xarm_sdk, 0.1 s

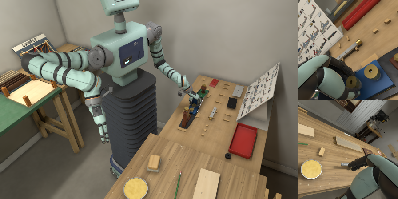R 396 -466 420, 0 0 -100, 87 -50 0, 81, tips 13 -10 103, 18 89 104, 3 90 105. L 346 279 43, 0 -2 -100, -88 -47 0, 22, tips 12 -20 105, 21 -54 106, 5 -56 105. Base. Camera 972 -768 1081, -55 54 -63, 72 69 -5
right.set_servo_cartesian([395.7, -466.0, 420.3, 179.9, -0.3, 60.2])
right.set_gripper_position(850)
right.move_thumb(12.6, -10.4, 103.3)
right.move_index(17.8, 89.0, 104.3)
right.move_middle(3.4, 89.6, 105.3)
left.set_servo_cartesian([346.0, 278.8, 43.5, 179.8, -0.9, -61.8])
left.set_gripper_position(232)
left.move_thumb(12.2, -20.4, 104.8)
left.move_index(21.1, -53.6, 106.0)
left.move_middle(5.1, -56.4, 105.2)
base.move(0.0, 0.0, 0.0)

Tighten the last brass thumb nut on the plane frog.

right.set_servo_cartesian([397.1, -467.9, 419.1, 180.0, -0.4, 60.2])
left.set_servo_cartesian([346.0, 277.7, 43.5, 180.0, -0.1, -53.8])
left.set_gripper_position(52)
left.move_thumb(14.2, -34.4, 100.8)
left.move_index(19.1, -48.6, 104.0)
left.move_middle(5.1, -51.4, 103.2)
base.move(0.1, -0.2, 0.0)
